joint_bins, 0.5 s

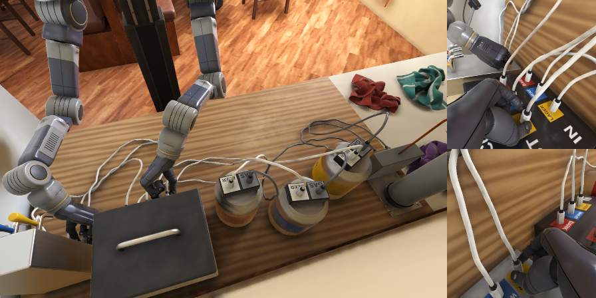R joints 28 46 -27 60 40 -72 -123, 673 -300 53, 70 -30 -65, -6 89 -46, 4, tips 16 33 124, 16 58 125, 7 45 62, -10 43 56, -22 42 51. L joints -9 50 -20 67 30 -71 -84, 646 -42 137, 68 9 -73, 9 98 20, 3, tips 16 -35 124, 18 -60 125, 7 -45 62, -10 -43 55, -22 -42 51. Torso joints 565. Base. Camera 883 49 736, -50 15 -85, 28 96 0

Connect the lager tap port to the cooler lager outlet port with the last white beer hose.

138 104 127 159 120 136 126 26 127 105 135 125 148 136 128 128 128 128 128 128 128 128 128 128 104 121 160 104 140 142 15 127 146 134 126 110 135 128 128 128 128 128 128 128 128 128 128 128 128 128
